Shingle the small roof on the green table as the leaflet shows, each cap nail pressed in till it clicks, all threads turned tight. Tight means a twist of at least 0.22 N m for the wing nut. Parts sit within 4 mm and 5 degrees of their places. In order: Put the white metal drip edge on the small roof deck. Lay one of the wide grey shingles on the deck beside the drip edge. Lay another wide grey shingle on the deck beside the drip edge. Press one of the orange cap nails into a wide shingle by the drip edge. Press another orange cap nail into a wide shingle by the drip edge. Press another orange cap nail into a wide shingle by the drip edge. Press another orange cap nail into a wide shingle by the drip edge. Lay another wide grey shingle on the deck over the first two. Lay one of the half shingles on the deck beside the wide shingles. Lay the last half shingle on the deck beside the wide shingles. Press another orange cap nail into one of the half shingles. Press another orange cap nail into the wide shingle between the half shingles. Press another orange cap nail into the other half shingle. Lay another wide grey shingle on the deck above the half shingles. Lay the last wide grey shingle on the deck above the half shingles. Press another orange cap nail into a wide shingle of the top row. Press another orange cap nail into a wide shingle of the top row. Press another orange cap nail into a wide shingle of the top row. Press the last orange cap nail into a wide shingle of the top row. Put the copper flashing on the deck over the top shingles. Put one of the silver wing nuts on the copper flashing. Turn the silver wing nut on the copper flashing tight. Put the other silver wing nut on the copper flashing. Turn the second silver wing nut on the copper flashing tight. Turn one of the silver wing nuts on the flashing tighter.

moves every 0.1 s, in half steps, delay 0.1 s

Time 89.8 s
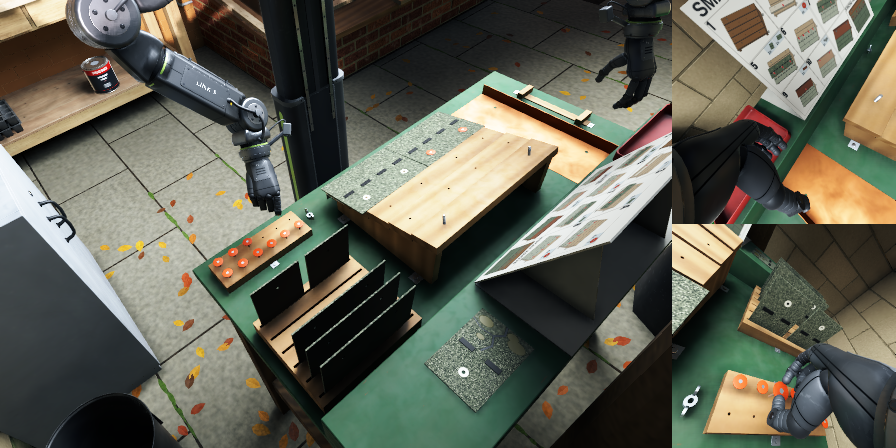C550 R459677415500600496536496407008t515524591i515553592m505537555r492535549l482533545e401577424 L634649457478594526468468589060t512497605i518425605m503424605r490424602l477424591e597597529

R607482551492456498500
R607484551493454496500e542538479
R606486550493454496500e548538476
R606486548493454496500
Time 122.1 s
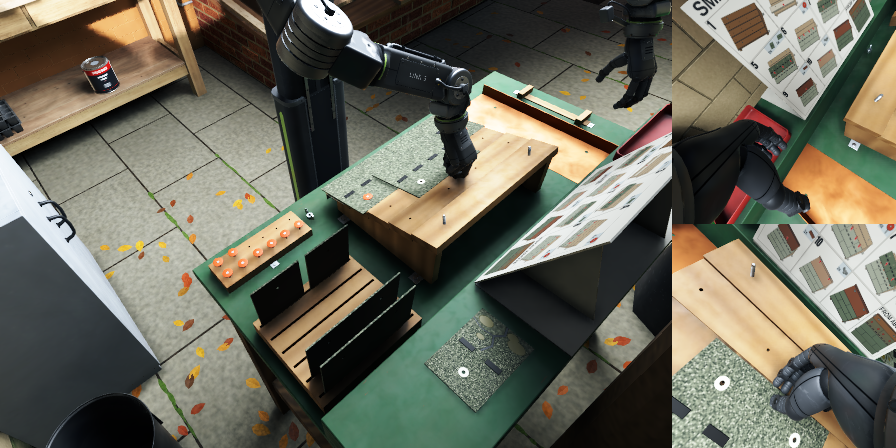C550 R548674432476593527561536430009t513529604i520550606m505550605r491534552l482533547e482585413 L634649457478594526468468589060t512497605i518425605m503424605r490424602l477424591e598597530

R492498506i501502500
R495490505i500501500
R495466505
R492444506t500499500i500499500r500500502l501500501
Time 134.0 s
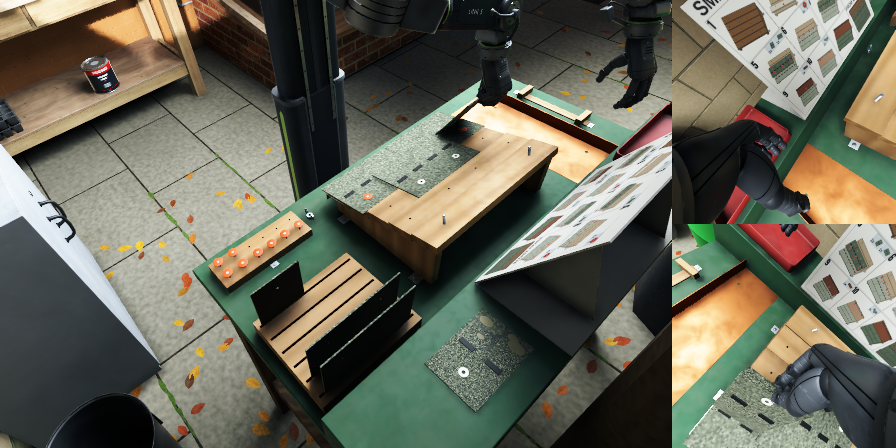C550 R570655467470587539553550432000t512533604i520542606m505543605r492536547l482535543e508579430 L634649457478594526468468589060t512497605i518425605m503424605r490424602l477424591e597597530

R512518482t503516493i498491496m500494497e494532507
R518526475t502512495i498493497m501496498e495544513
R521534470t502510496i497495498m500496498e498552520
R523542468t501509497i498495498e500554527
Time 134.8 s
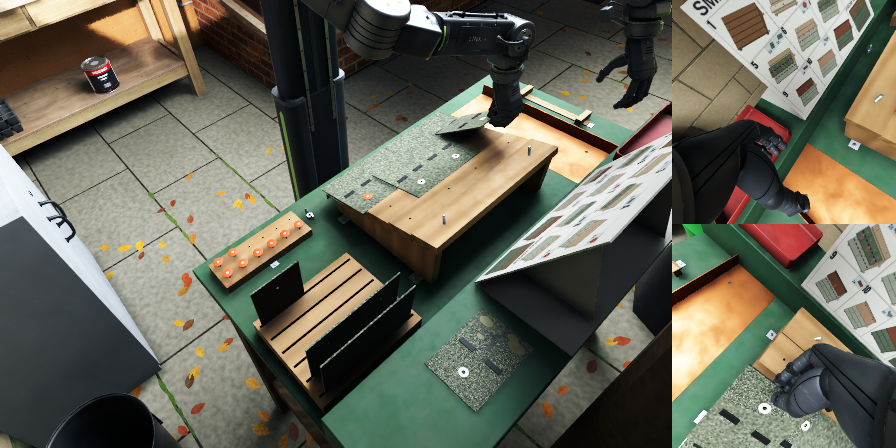C550 R578667459470586540554550432000t513532604i521544606m505544605r491536547l481536542e508593437 L634649457478594526468468589060t512497605i518425605m503424605r490424602l477424591e597597530

R510540484m500497498r500499501l501499501e507532534
R505528489t501504499i499495499m500498499l501500501
Rt500502500i500498500m500499500r501500500l500501500
Rt500499500i500499500m499500500r500501499
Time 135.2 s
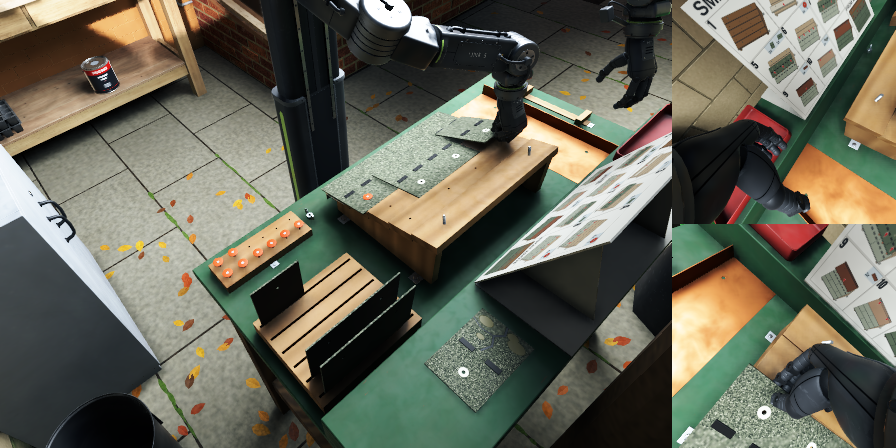C550 R579673456470586540554550432002t513531604i522546607m506545606r491536548l482535544e508597441 L634649457478594526468468589060t512497605i518425605m503424605r490424602l477424591e597597530

Rt500499500i499499499m500501499l500500499
Rt500498500i500502500m500501499
Rt500498499i499502499m500502499
Rt500498500i500504500m500502500
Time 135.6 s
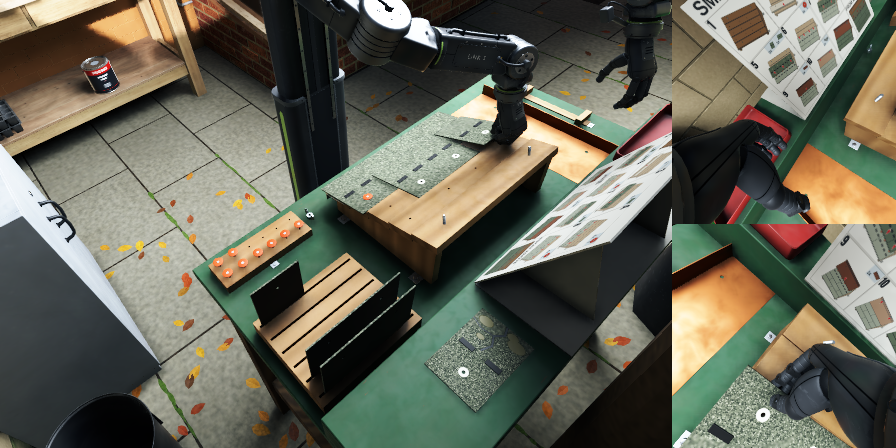C550 R579673456470587540554550432005t513528604i521546607m506546605r491536547l481535543e508597441 L634649457478594526468468589060t512497605i518425605m503424605r490424602l477424591e597597530

Ri500505499m500502500
Rt500499500i501507499
Rt500501500i501504499
R496500501498500500500t500502500i501500500
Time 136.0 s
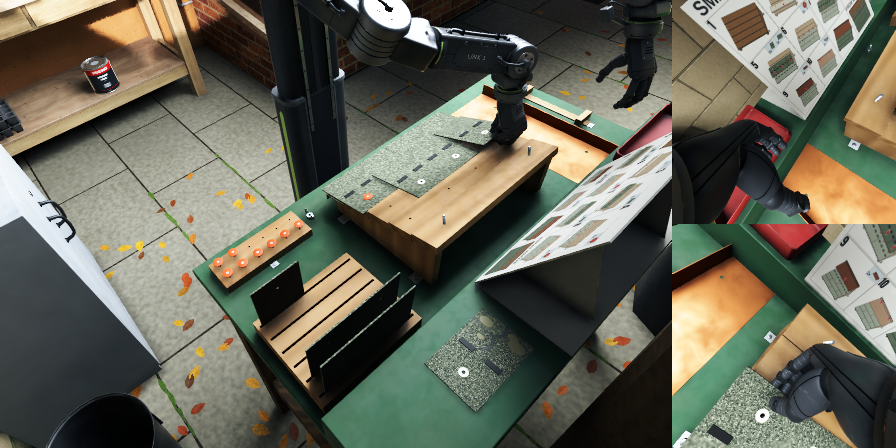C550 R579673456470587540554549432010t512527604i521550606m505548605r491536547l481535543e508597441 L634649457478594526468468589060t512497605i518425605m503424605r490424602l477424591e597597530

R496500501495498497500t500503500i500498500
R495500503490496492500i500498500e493508496
R498498502485492486500
R500496498481492485500e487510493
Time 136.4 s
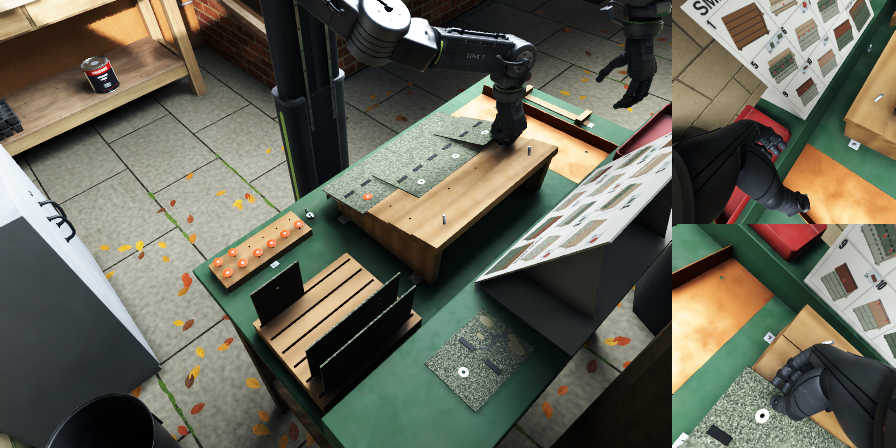C550 R579673456473590534557544431007t513529604i521549606m506548605r491536547l481535543e507598440 L634649457478594526468468589060t512497605i518425605m503424605r490424602l477424591e597597530

R504496493484494488500
R504496491491496494500
R501498496i499503500m500502500r500500502l500500502
R495500503t500499500i499502500r500498505l500499503
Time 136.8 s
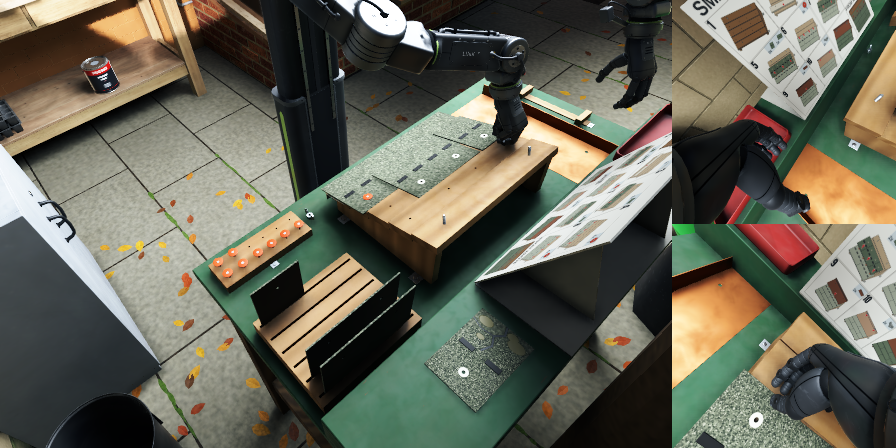C550 R580673455477593527561536430007t513530604i521549606m506549605r491536547l481535543e506599439 L634649457478594526468468589060t512497605i518425605m503424605r490424602l477424591e597597530

R487502511m500501500r500499503l501498505
R480504516
R480504516i500501500r500500502
R485504513
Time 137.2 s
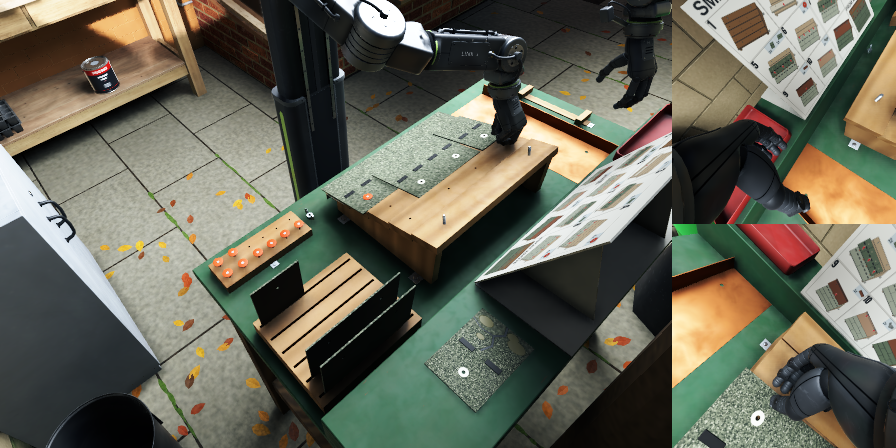C550 R579674457477593527561536430009t512529604i520550606m506550605r491535551l482533547e505600439 L634649457478594526468468589060t512497605i518425605m503424605r490424602l477424591e597597530

R488502510
R490500510
R492496506i500501500r500499501
R495488505
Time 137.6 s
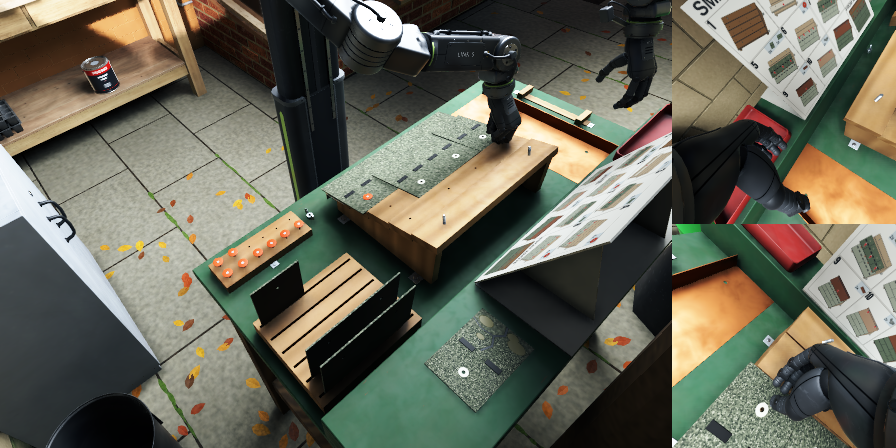C550 R577674458477593527561536430009t512529604i520551606m506550605r491535552l482533548e504600438 L634649457478594526468468589060t512497605i518425605m503424605r490424602l477424591e597597530

R493466505l500500501
R492444506i500499500r500500501
R490436508r500500502l500500501e502462474
R490440508l500500501e508454475
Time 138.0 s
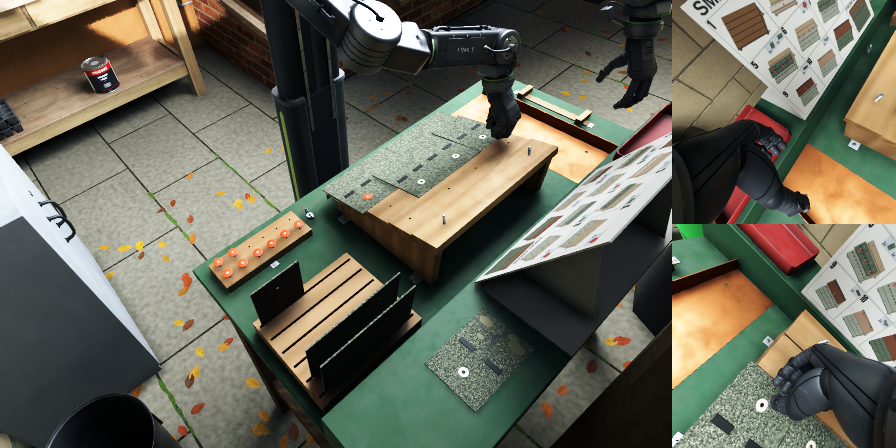C550 R577668459477593527561536430009t512529604i520551605m506550605r491534554l482533549e504597435 L634649457478594526468468589060t512497605i518425605m503424605r490424602l477424591e597597530

R490460506e508462483
hold
R496492501
hold
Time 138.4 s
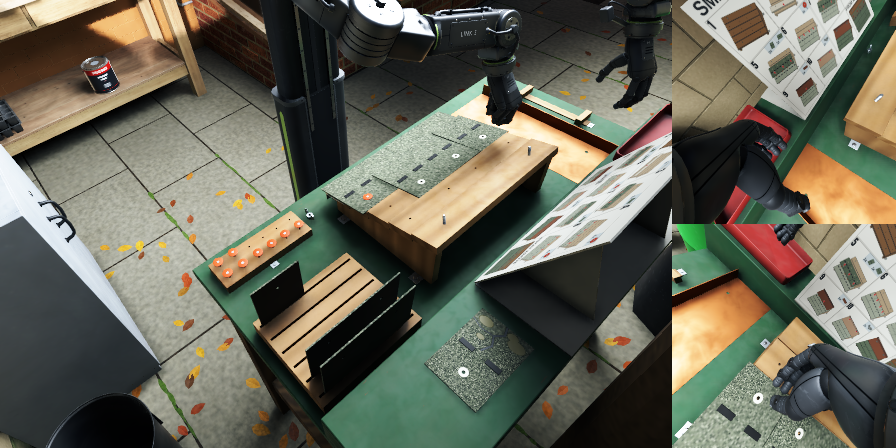C550 R576662460477593527561536430009t512529604i520550605m506550605r491534555l482533549e505592433 L634649457478594526468468589060t512497605i518425605m503424605r490424602l477424591e597597530

hold
R496486499t500494500i500506500m500506500l501500501e503486495
R491472494e499478485
R473458482498500498500e483470465
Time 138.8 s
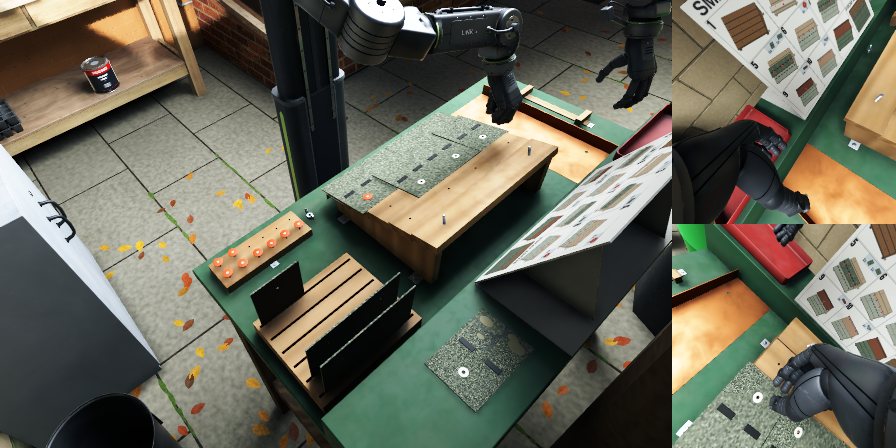C550 R576660460477593527561536430016t512525604i520554605m506554605r491534555l482533550e505590431 L634649457478594526468468589060t512497605i518425605m503424605r490424602l477424591e597597530

R453454465497500497500
R426462445495500495500
R406474428493500494500
R393484419493500494500e398480424
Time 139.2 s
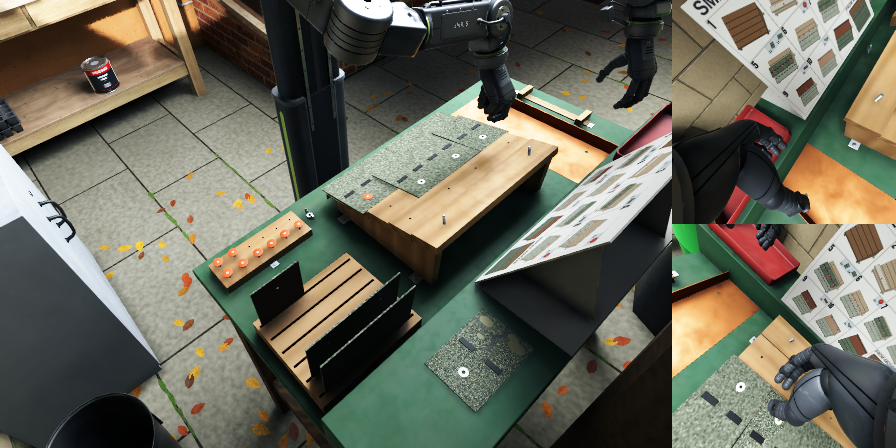C550 R566654452479595525562532429020t512523604i520556605m506556605r492534555l482533550e495586421 L634649457478594526468468589060t512497605i518425605m503424605r490424602l477424591e597597530

R388490413493500494500e391480430
R386492413493500494500e383476437
R386492413491500494500e377476446
R386492415491500494500
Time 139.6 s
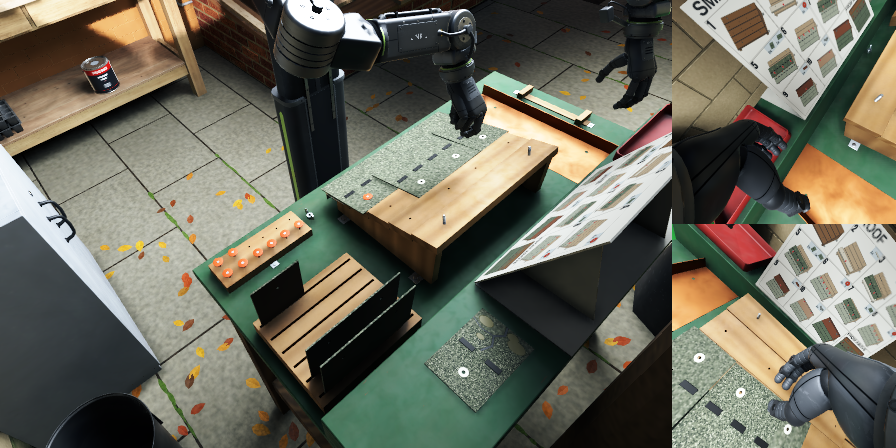C550 R545652435484597519564525427020t512523604i520556605m506556605r492534555l482533550e475582409 L634649457478594526468468589060t512497605i518425605m503424605r490424602l477424591e597597530

R386492413491500494500
R388492413491500494500
R388492413491500494500e372470488
R388492415491500494500
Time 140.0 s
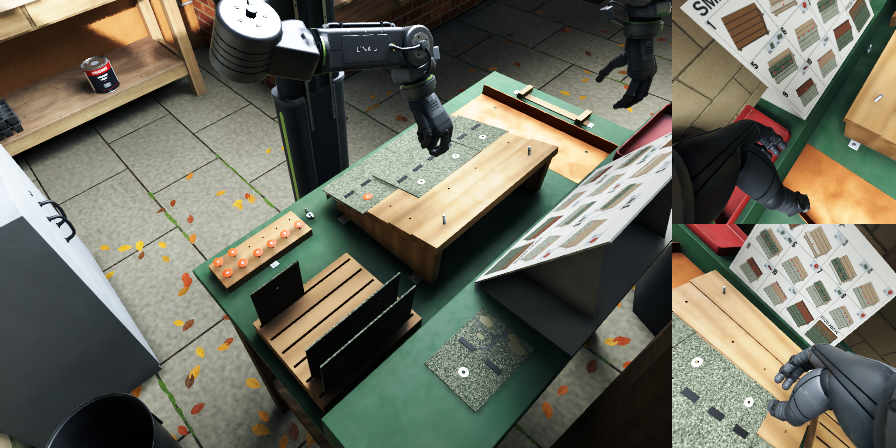C550 R529651422488598515564519426020t512523604i520556605m506556605r492534555l482533550e452579405 L634649457478594526468468589060t512497605i518425605m503424605r490424602l477424591e597597530

R388492415493500494500
R388492415493500494500
R390492416491500494500
R390492416491500494500
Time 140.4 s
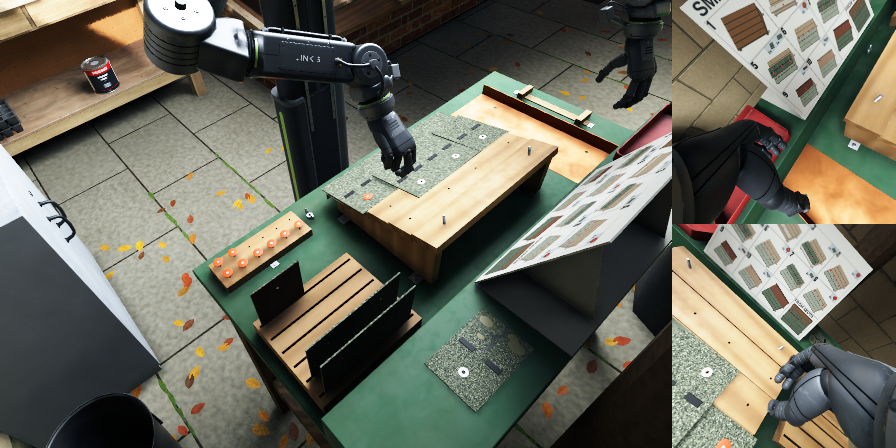C550 R511650407492599511565514426020t512523604i520556605m506556605r492534555l482533550e429574407 L634649457478594526468468589060t512497605i518425605m503424605r490424602l477424591e597597530

R390492416491502494500
R390490414491502494500
R390490416491502494500
R390492416491500494500
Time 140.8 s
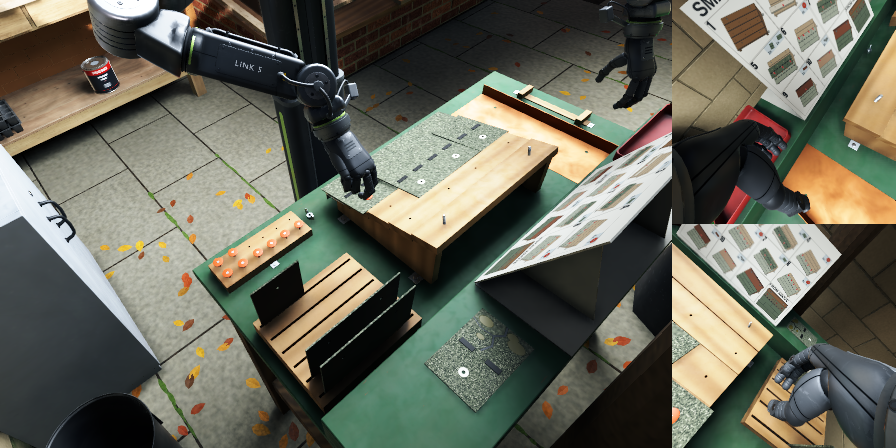C550 R490649390496600505565507425020t512523604i520556605m506556605r492534555l482533550e411570415 L634649457478594526468468589060t512497605i518425605m503424605r490424602l477424591e597597530

R390492416491500494500
R393496412491500494500
R397502411493500494500
R402512406
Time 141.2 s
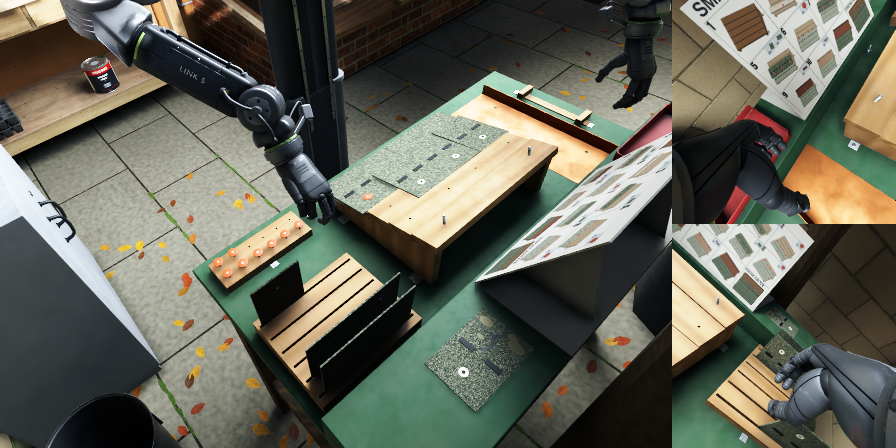C550 R473649375500600501566501425020t512523604i520556605m506556605r492534555l482533550e401567423 L634649457478594526468468589060t512497605i518425605m503424605r490424602l477424591e597597529

R408520406
R421528413
R434534428
R456534451
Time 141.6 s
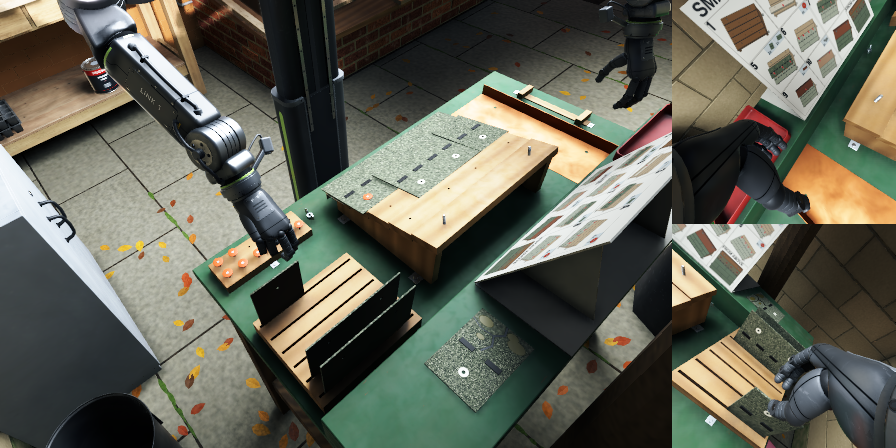C550 R461653361500600501566501425020t512523604i520556605m506556605r492534555l482533550e401567422 L634649457478594526468468589060t512497605i518425605m503424605r490424602l477424591e597597529

R475528474
R490516492
R496506499
hold
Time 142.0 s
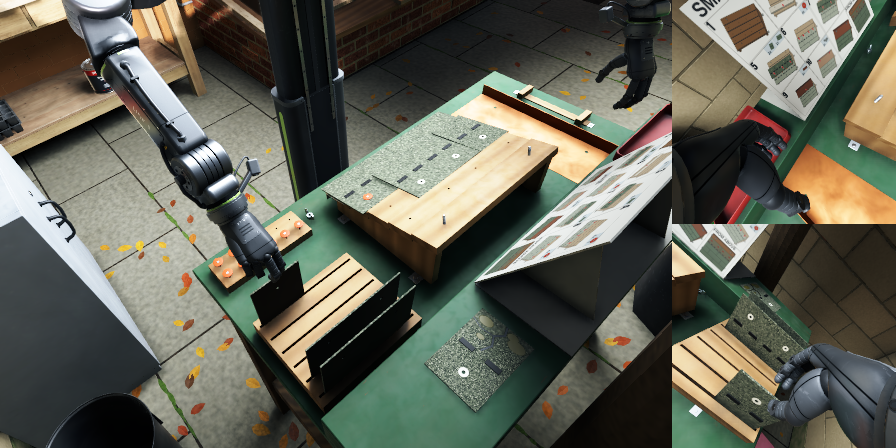C550 R457657358500600501566501424020t512523604i520556605m506556605r492534555l482533550e403569421 L634649457478594526468468589060t512497605i518425605m503424605r490424602l477424591e597597529

R502498502498500500500
hold
hold
hold
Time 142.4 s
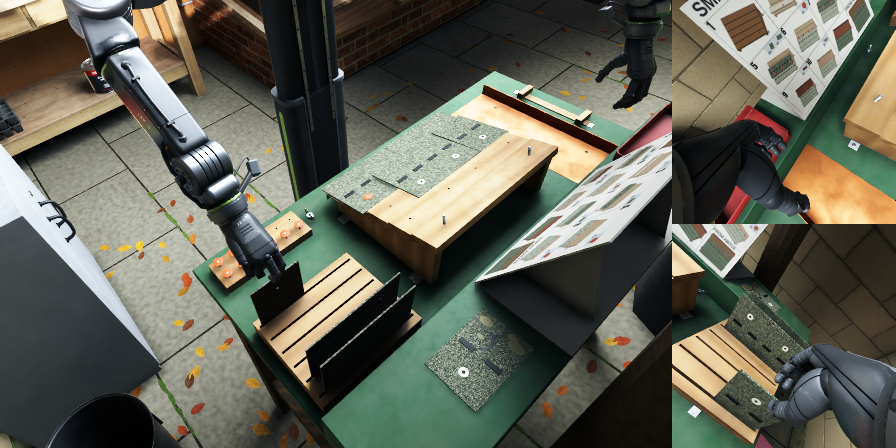C550 R458657357500600500566500424020t512523604i520556605m506556605r492534555l482533550e403569421 L634649457478594526468468589060t512497605i518425605m503424605r490424602l477424591e597597529

R502504502500500502500
R502512502502500502500
R504526501503500505500
R506534499505500505500
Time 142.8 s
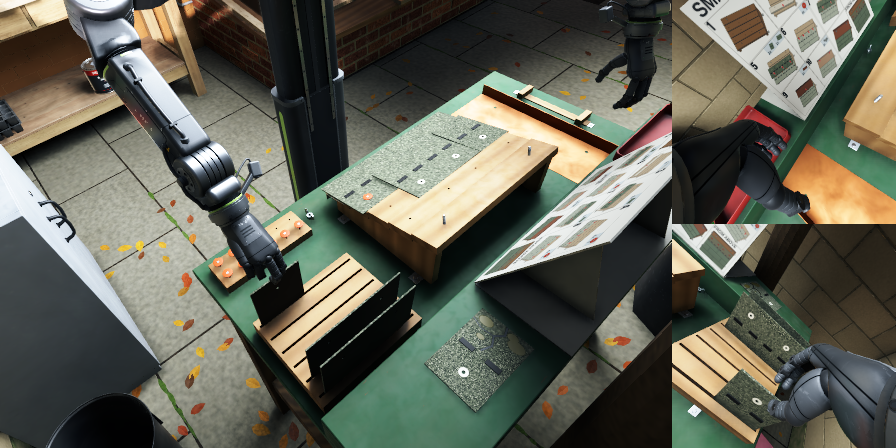C550 R458659357499600501566501424020t512523604i520556605m506556605r492534555l482533550e404570420 L634649457478594526468468589060t512497605i518425605m503424605r490424602l477424591e597597529

R506532499505500505500
R506524499t500502501i500497500m500497500
R504516501503500503500t500504501i500494500m500495500
R502510502t500505500m500495500
